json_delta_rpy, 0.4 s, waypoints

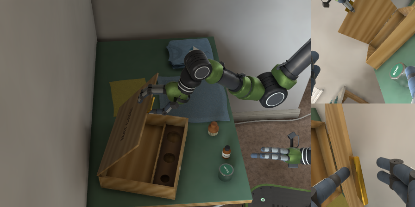R 689 48 321, 87 20 -46, 48 -10 87, 40, tips 0 -29 145, 12 29 147, -12 29 147. L 278 65 156, 99 16 4, 11 -49 -86, 126, tips 0 75 145, 12 -74 147, -12 -74 147. Base. Camera 469 928 1349, 14 -65 -75, -98 -19 -1

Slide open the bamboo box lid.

{"right": {"position": {"x": 99.9, "y": 2.5, "z": 32.6}, "rotation": {"roll": 3.0, "pitch": 6.5, "yaw": -2.5}, "thumb": {"thumb_x": 0.0, "thumb_y": -0.7, "thumb_z": -0.3}, "index": {"index_x": 0.0, "index_y": 0.4, "index_z": 0.1}, "middle": {"middle_x": 0.0, "middle_y": 0.4, "middle_z": 0.1}}, "left": {"position": {"x": 0.0, "y": -0.2, "z": 0.0}}}
